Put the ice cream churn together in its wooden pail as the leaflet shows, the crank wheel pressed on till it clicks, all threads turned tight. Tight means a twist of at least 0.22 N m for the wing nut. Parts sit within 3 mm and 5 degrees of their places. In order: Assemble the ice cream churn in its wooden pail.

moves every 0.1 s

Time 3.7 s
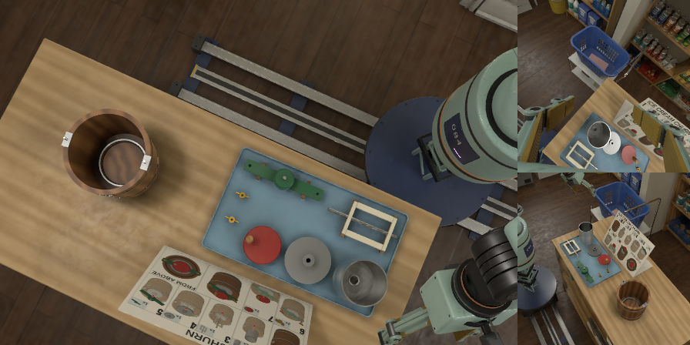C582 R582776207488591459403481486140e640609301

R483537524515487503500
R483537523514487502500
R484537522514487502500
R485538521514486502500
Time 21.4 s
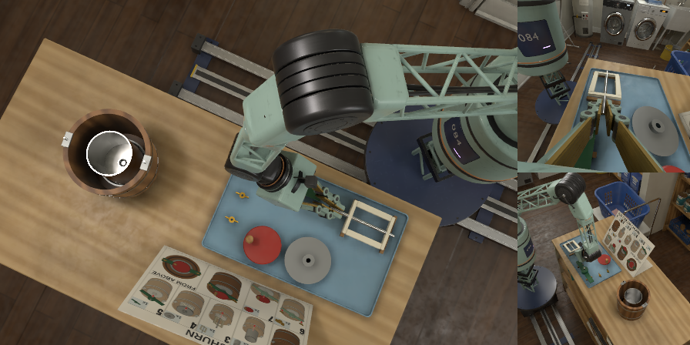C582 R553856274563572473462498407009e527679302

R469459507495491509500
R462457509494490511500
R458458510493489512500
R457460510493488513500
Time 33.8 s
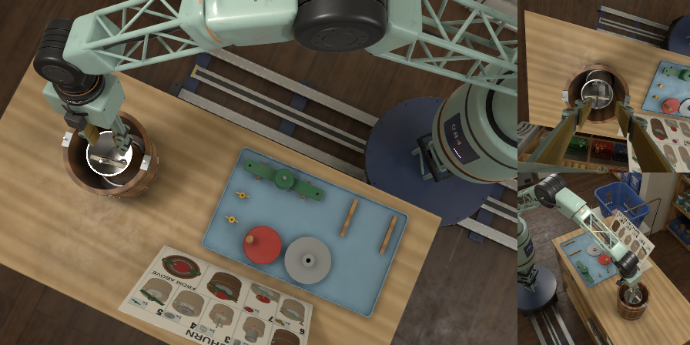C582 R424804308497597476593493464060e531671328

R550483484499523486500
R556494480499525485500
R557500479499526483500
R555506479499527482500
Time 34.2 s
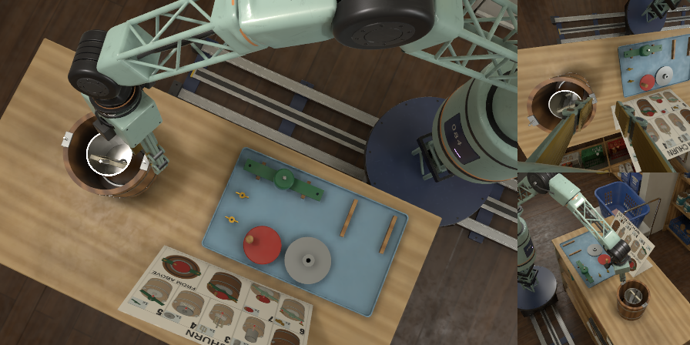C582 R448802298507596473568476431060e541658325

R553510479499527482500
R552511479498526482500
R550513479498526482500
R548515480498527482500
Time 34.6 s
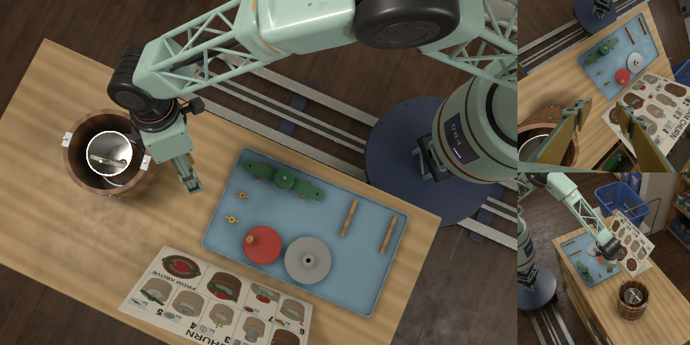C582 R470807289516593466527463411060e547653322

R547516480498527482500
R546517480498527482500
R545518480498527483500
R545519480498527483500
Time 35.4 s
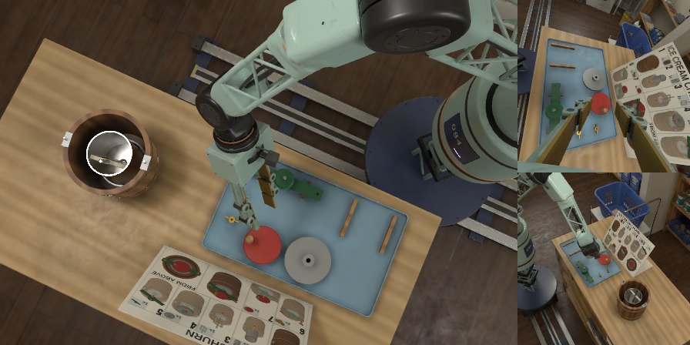C582 R509825270519581445436468430060e549651320

R544528477498527484500
R543531477498527485500
R542533477499526485500
R537534477499523486500
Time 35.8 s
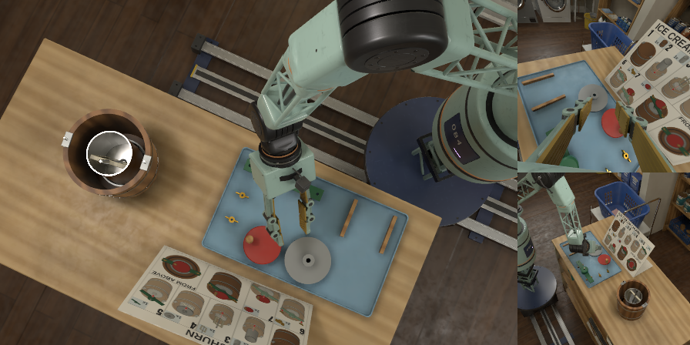C582 R527838259513576437408485463060e543657316

R531535479499521488500
R523533482499517490500
R517529485500513492500
R510524489500509495500
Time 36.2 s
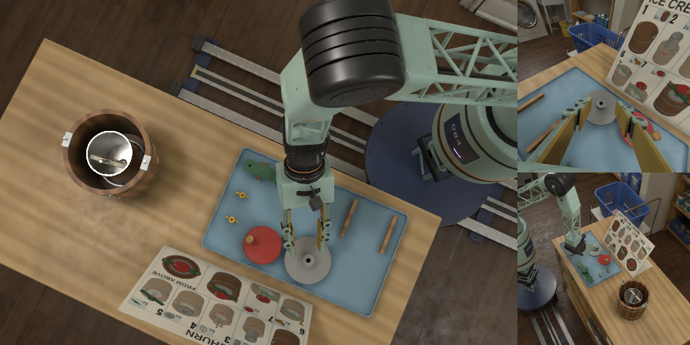C582 R536852251507575434401498487060e534669308

R505517493500506497500
R502508497500503498500
R501503498500501499500
hold
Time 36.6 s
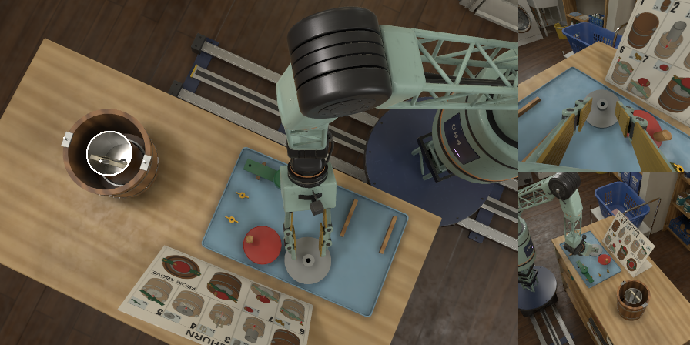C582 R537855249506574433400500491060e530674306

hold
hold
hold
hold
R502508492
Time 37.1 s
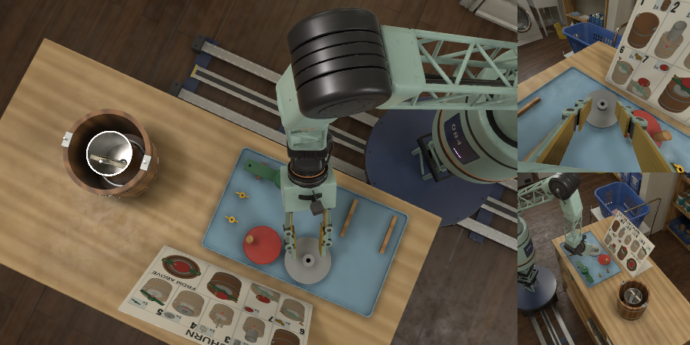C582 R537855249506574433400500491060e531674306

R504516484
R504518482
R503514487
R501508492
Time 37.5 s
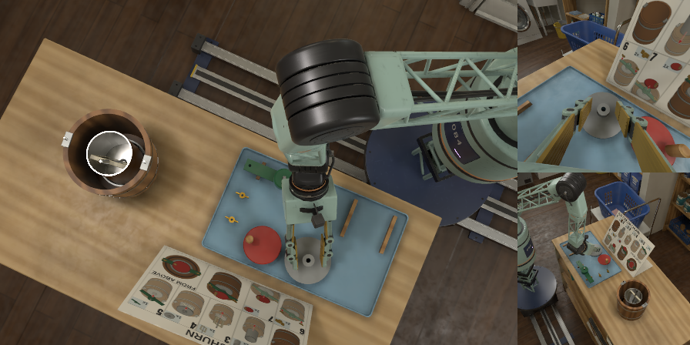C582 R538862242507574433400500491060e527681298

R500504496
hold
hold
R500501500
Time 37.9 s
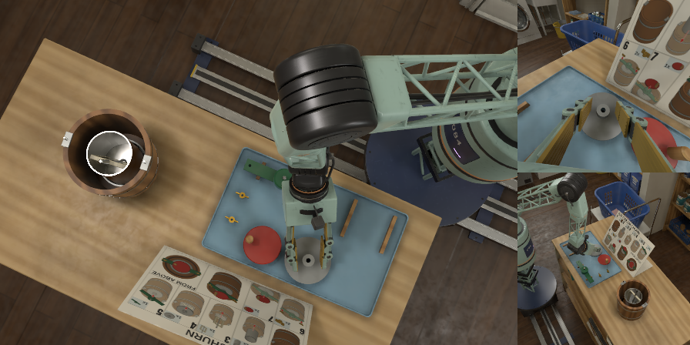C582 R538863242506574433400500491060e527682297

R500500500500500500460
R500500500500500500460
R500500500500500500460
R500500500500500500460
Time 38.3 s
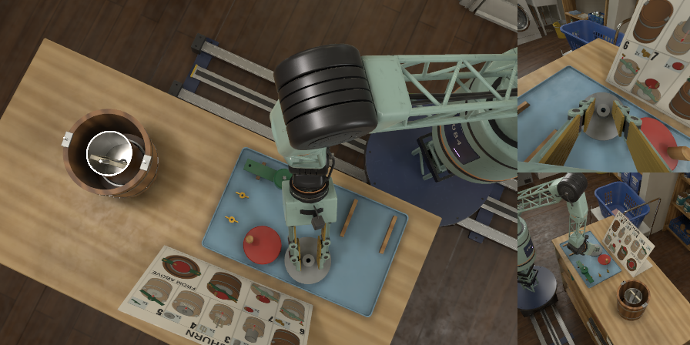C582 R538863242506574433400500491037e527682297

R500500500500500500460
R500500500500500500468
hold
hold
R500492500
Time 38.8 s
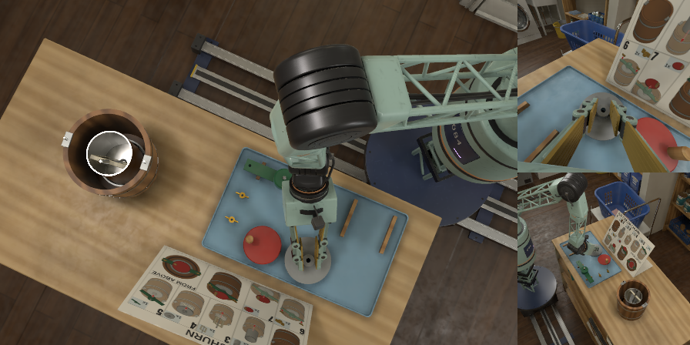C582 R538863242506574433400500491031e527682297

R500483500500499500500
R499476501500496500500
R497473501500493500500
R492473503500488499500
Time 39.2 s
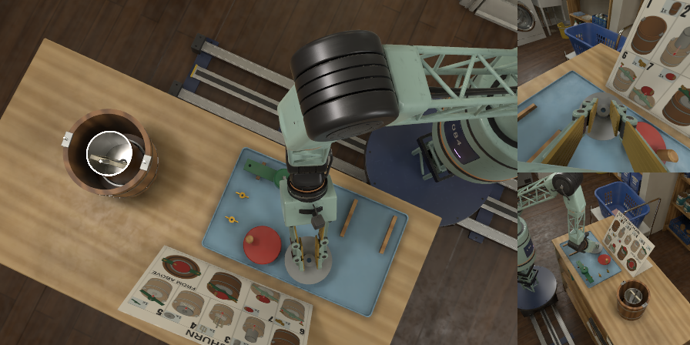C582 R538853242509574434401500486031e533672299

R487476505499484500500
R483480507499482500500
R482481508499481499500
R480481509500480499500
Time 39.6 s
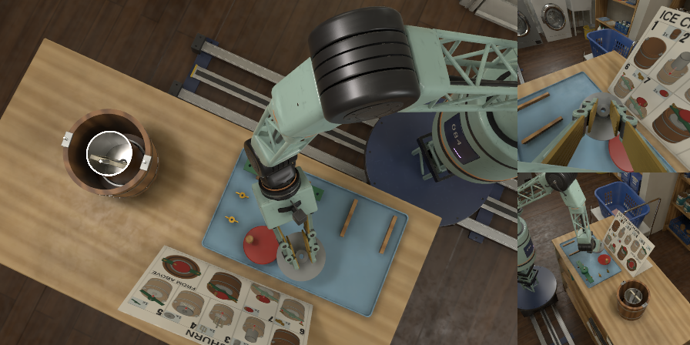C582 R531844245527574439408500460031e537666303

R478481510500479500500
R477480510499477501500
R473479512499472501500
R469478513500468500500
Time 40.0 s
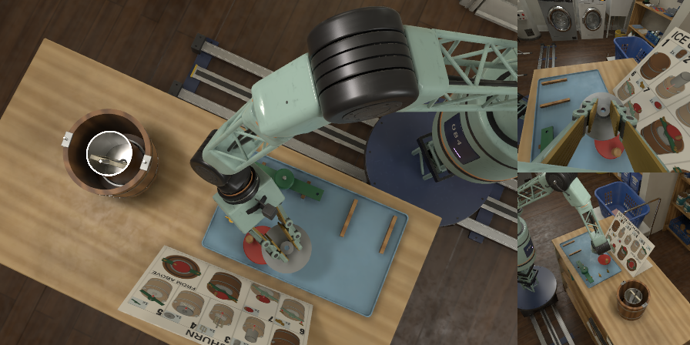C582 R520834250546574452429499430031e536667302

R468479514500466499500
R469481514500466499500
R469482514500466500500
R470482514500466500500
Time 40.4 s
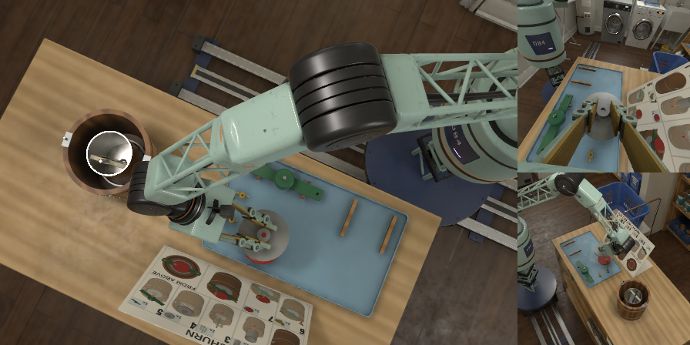C582 R506825258564574481473499404031e531676294

R471483513501466499500
R470484513501466499500
R470485513501465500500
R470485513501464500500
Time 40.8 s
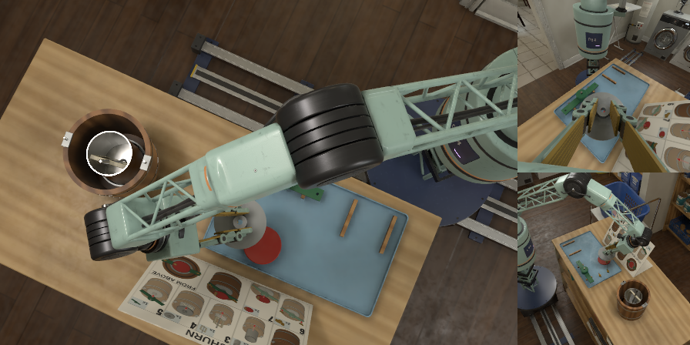C582 R492817264565574514523499403031e528685283

R471485512501464500500
R470486512502465500500
R470486513502465501500
R469486513501464501500
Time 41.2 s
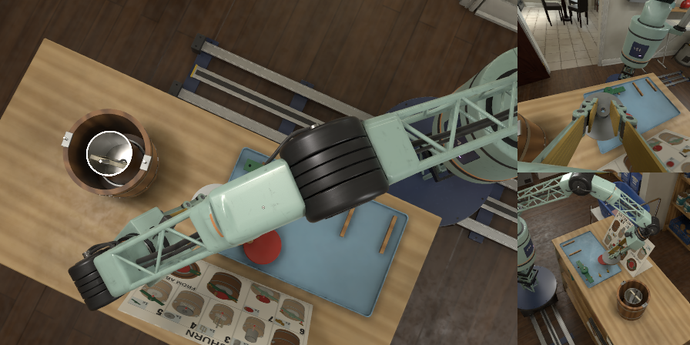C582 R479811271550574544568499426031e531688273

R469486514501464501500
R468487513501464501500
R468487513501464501500
R468487513501464502500
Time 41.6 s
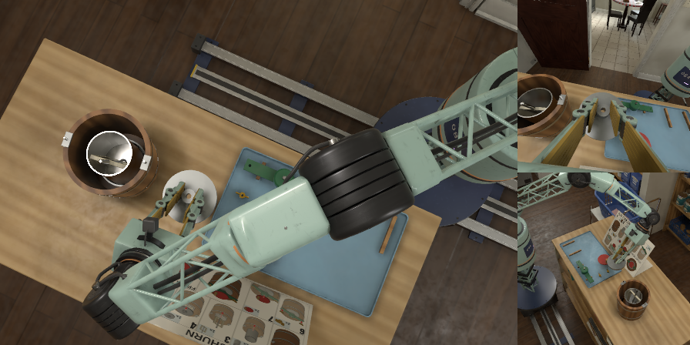C582 R464805277521574564595498470031e537681268

R467487513500464502500
R466487513499465501500
R465488514499465501500
R464489515499465501500
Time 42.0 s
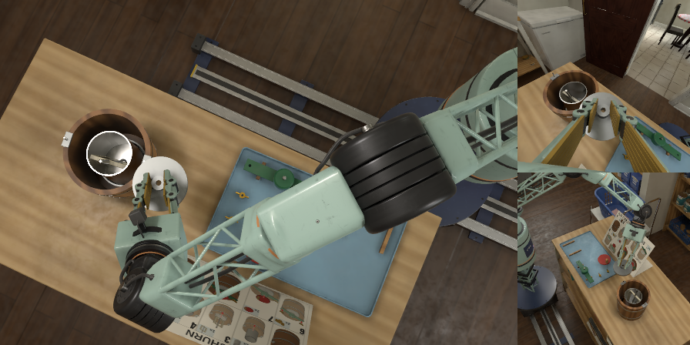C582 R449799284486574566598499522031e546668271

R463490516499465501500
R462492516499465500500
R461494516498464500500
R460497517498465500500
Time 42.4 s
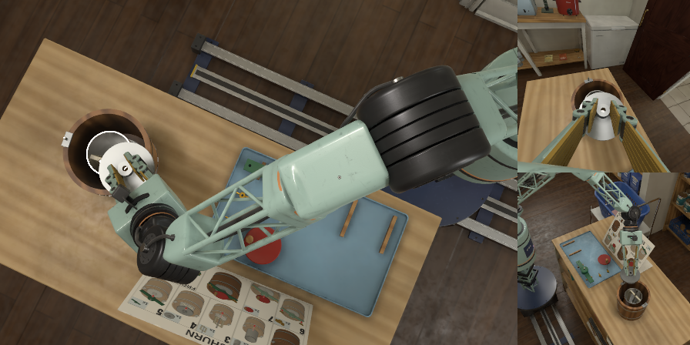C582 R431796291455574551574498567031e552656283

R461504517498467500500
R464511515498470500500
R476516510499477501500
R488517506499484501500
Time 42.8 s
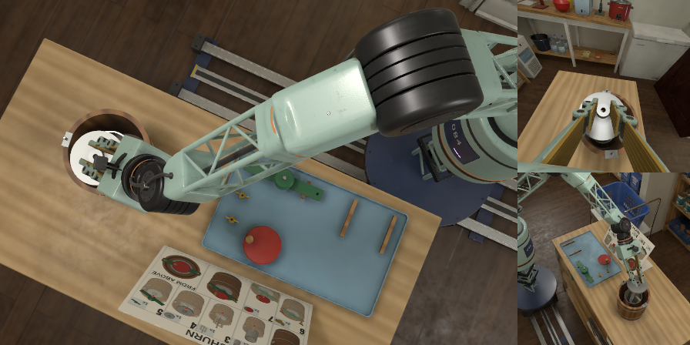C582 R416800298439575527540499592031e549654297

R496514502499490501500
R500510501499493500500
R501505500
hold
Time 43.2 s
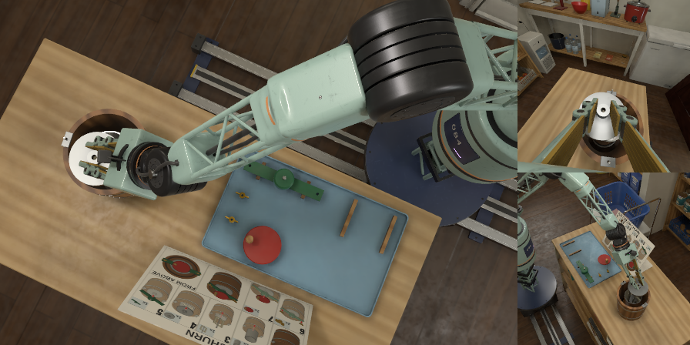C582 R415804298435574519529500596031e548655301

R501501501
hold
hold
hold
hold
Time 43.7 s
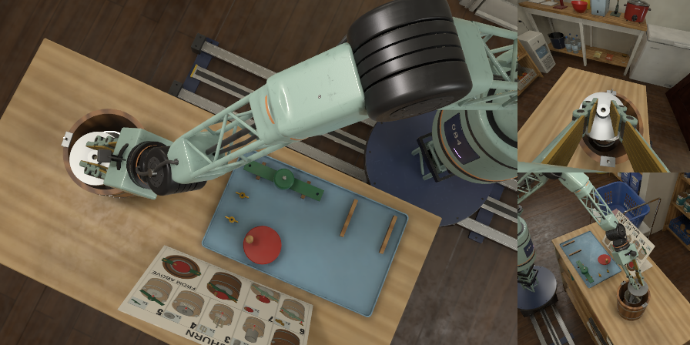C582 R415804299436574519529500596031e548655301

R500507500
R499514499
R499515499
R500512500
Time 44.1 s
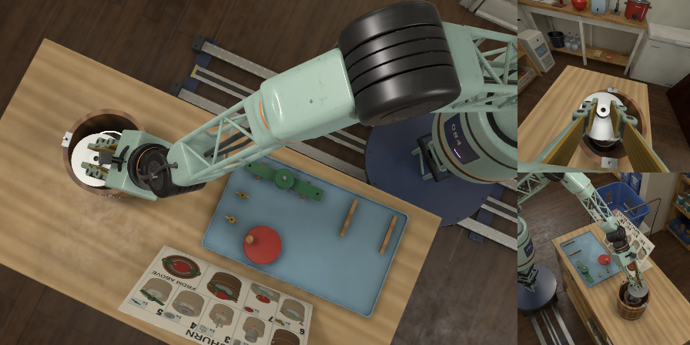C582 R415809298436574520529500596031e545658300

R501510500
R500511500
R500510501
R501509503
